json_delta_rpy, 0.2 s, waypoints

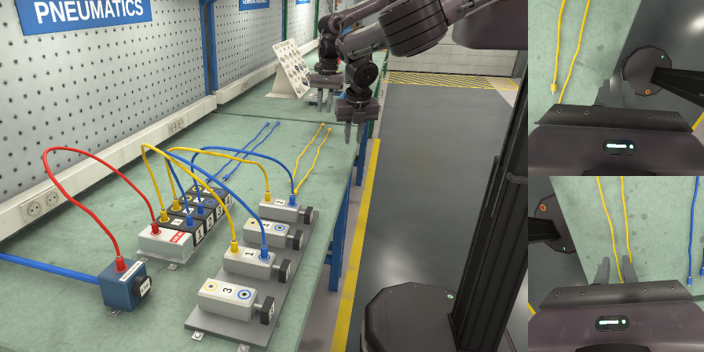R 481 -235 130, 2 17 -99, 98 -21 -1, 22. L 370 52 127, 1 -25 -97, -98 -21 4, 22. Base. Camera 380 1123 510, 21 -88 -43, -97 -23 0

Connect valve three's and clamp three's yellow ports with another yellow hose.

{"right": {"position": {"x": 1.0, "y": 0.4, "z": -0.3}, "rotation": {"roll": -0.1, "pitch": 0.1, "yaw": 0.0}}, "left": {"position": {"x": 1.1, "y": 0.6, "z": -0.4}, "rotation": {"roll": -0.1, "pitch": 0.0, "yaw": 0.0}}, "base": {"forward": -18.5, "left": -3.3, "turn_left": -3.7}}
